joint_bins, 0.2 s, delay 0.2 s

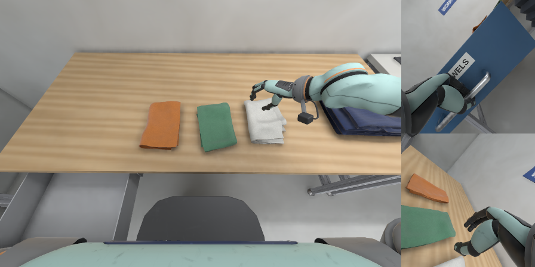R joints 63 88 -62 129 79 -34 32, 454 -189 990, 18 18 -97, 68 69 25, 35, tips 13 15 104, 18 63 105, 4 63 105. L joints -47 7 43 75 148 -79 -96, -23 485 676, 41 -1 -91, -91 0 -41, 0, tips 13 -37 103, 17 -44 104, 6 -40 104. Torso joints 243. Base. Head 0 53. Camera 128 0 1351, 50 0 -87, 0 -100 0

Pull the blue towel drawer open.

128 128 128 128 128 128 128 111 128 128 128 128 128 128 128 128 128 126 128 129 125 130 124 127 0 128 128 128 128 128 128 128 128 128 128 128 128 128 128 128
